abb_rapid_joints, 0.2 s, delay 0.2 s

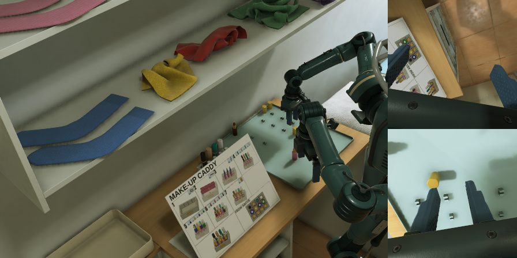R joints 74 117 -95 115 88 -69 54, 212 -542 117, 0 0 -100, 82 58 0, 36. L joints 101 9 -76 100 -76 104 -86, 351 -33 330, 0 0 -100, 0 100 0, 110. Torso joints 405. Base. Camera 799 1001 1362, -8 -79 -61, -98 19 -12
T_ROB_R: MoveAbsJ [74.0,116.8,-95.4,115.5,87.8,-69.1,53.6], vmax, fine, tool0;
T_ROB_R: g_MoveTo 35.6;
T_ROB_L: MoveAbsJ [100.8,9.1,-75.7,100.2,-76.2,103.6,-85.8], vmax, fine, tool0;
T_ROB_L: g_MoveTo 110.0;
Set_torso [405.2];
Set_base [0.0,0.0,0.0];

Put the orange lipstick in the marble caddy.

T_ROB_R: MoveAbsJ [73.0,133.3,-100.9,119.1,88.9,-63.9,39.9], vmax, fine, tool0;
T_ROB_L: MoveAbsJ [101.0,9.0,-75.6,100.1,-76.1,103.7,-85.9], vmax, fine, tool0;
Set_torso [403.8];
Set_base [0.0,0.1,0.0];
